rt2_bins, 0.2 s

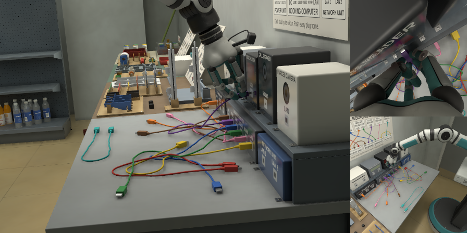R 787 329 142, 40 1 -92, -92 -2 -40, 27, tips 0 28 100, 14 -5 148, 11 14 148, -10 15 148, -14 -5 148. Base. Camera 565 -905 379, 4 97 -23, 100 -6 -7

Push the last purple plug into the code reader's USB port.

0 130 128 127 128 128 128 236 128 128 128 124 128 126 127 127 126 129 124 126 132 128 125 128 128 128
